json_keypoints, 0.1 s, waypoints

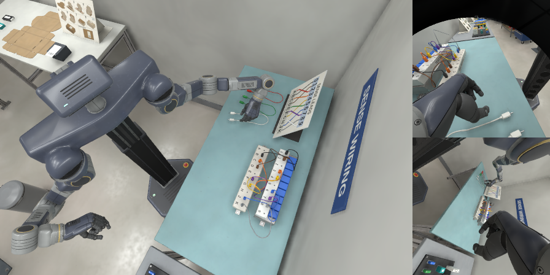R 281 -302 348, 56 10 -82, -18 98 0, 14, tips 15 26 124, 15 68 125, 6 43 74, -10 40 66, -22 39 59. L 237 532 103, -38 -29 -88, -59 81 -1, 14, tips 15 -27 124, 15 -68 125, 6 -43 74, -10 -41 66, -21 -39 59. Base. Camera 664 17 1222, -39 23 -89, 69 71 -12
{"right": {"points": [213.3, -313.6, 446.5, 284.0, -318.4, 348.2, 277.9, -284.6, 348.1], "thumb": [15.1, 26.3, 124.3], "index": [15.5, 67.9, 125.3], "middle": [6.1, 43.3, 74.2], "ring": [-9.6, 40.5, 66.0], "little": [-21.6, 39.2, 59.5]}, "left": {"points": [282.3, 566.9, 208.8, 226.8, 545.9, 103.1, 246.9, 518.6, 103.4], "thumb": [14.8, -26.5, 124.5], "index": [14.9, -67.7, 125.3], "middle": [6.3, -43.3, 74.1], "ring": [-9.8, -40.7, 66.1], "little": [-21.5, -39.2, 59.2]}, "base": [0.0, 0.0, 0.000]}

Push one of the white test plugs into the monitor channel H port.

{"right": {"points": [213.1, -313.8, 446.2, 283.7, -319.0, 347.7, 277.8, -284.6, 347.9], "thumb": [15.3, 25.9, 124.2], "index": [15.4, 67.6, 125.1], "middle": [5.9, 43.5, 73.3], "ring": [-9.7, 40.4, 65.7], "little": [-21.1, 39.3, 59.1]}, "left": {"points": [255.0, 580.7, 178.3, 198.0, 560.1, 73.2, 218.8, 532.0, 73.3], "thumb": [14.7, -26.6, 124.5], "index": [14.6, -67.4, 125.2], "middle": [6.2, -43.3, 74.2], "ring": [-9.9, -40.7, 66.2], "little": [-20.9, -39.3, 58.3]}, "base": [0.0, -0.1, -0.001]}
